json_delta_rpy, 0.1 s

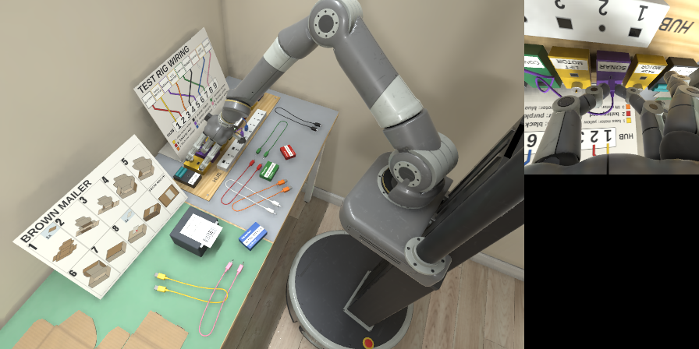R 733 134 869, 44 24 -86, -34 94 9, 5, tips 0 -14 175, 30 96 176, 0 14 178, -30 95 176. Base. Camera 64 595 1777, 37 -44 -82, -76 -65 0

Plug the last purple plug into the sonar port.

{"arm": {"grip": 0.00}}
